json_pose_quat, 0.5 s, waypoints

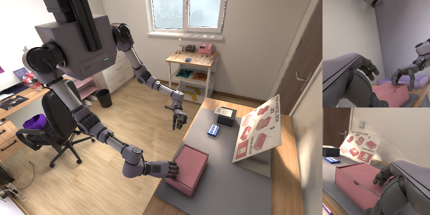R 553 -73 89, 11 54 -84, 86 36 35, 60, tips 14 9 125, 24 80 125, 5 87 125, -15 91 121, -36 84 109. L 462 150 142, 29 -82 -50, -63 23 -74, 59, tips 15 -9 125, 24 -86 126, 5 -80 126, -11 -40 66, -27 -38 59. Base. Camera 826 -418 865, -49 60 -63, 81 58 -8
{"right": {"position": [0.553, -0.073, 0.089], "rotation": [0.095, -0.496, -0.820, -0.270], "gripper": 0.060, "thumb": [0.014, 0.009, 0.125], "index": [0.024, 0.080, 0.125], "middle": [0.005, 0.087, 0.125], "ring": [-0.015, 0.091, 0.121], "little": [-0.036, 0.084, 0.109]}, "left": {"position": [0.462, 0.150, 0.142], "rotation": [0.050, 0.371, -0.783, 0.498], "gripper": 0.059, "thumb": [0.015, -0.009, 0.125], "index": [0.024, -0.086, 0.126], "middle": [0.005, -0.080, 0.126], "ring": [-0.011, -0.040, 0.066], "little": [-0.027, -0.038, 0.059]}, "base": [0.000, 0.000, 0.000]}

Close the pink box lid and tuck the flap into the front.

{"right": {"position": [0.552, -0.080, 0.105], "rotation": [0.097, -0.497, -0.820, -0.268], "gripper": 0.061, "thumb": [0.015, 0.008, 0.125], "index": [0.023, 0.081, 0.125], "middle": [0.005, 0.085, 0.125], "ring": [-0.015, 0.088, 0.122]}, "left": {"position": [0.461, 0.151, 0.143], "gripper": 0.041, "thumb": [0.016, -0.017, 0.124], "index": [0.023, -0.075, 0.126], "middle": [0.005, -0.076, 0.125], "ring": [-0.012, -0.040, 0.065]}}
